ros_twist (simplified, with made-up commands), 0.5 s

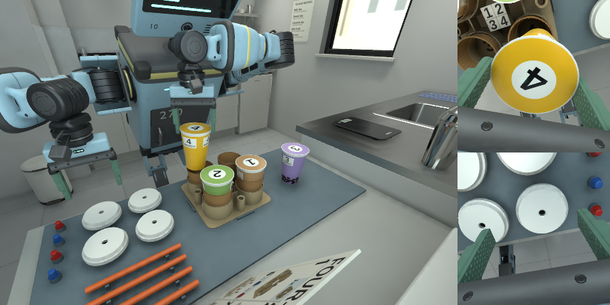R 379 -356 139, 0 0 -100, -5 -100 0, 94. L 384 -82 226, 0 0 -100, -55 -84 0, 88. Base. Camera 883 -322 446, -71 51 -48, 58 82 1

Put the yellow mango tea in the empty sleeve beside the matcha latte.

right_twist: {linear: {x: 0.000, y: 0.000, z: 0.000}, angular: {x: 0.00, y: 0.00, z: 0.00}}
right_gripper: {position: 0.094}
left_twist: {linear: {x: 0.012, y: 0.002, z: -0.070}, angular: {x: 0.07, y: -0.03, z: 0.02}}
left_gripper: {position: 0.079}
cmd_vel: {linear: {x: 0.000, y: 0.000}, angular: {z: 0.000}}
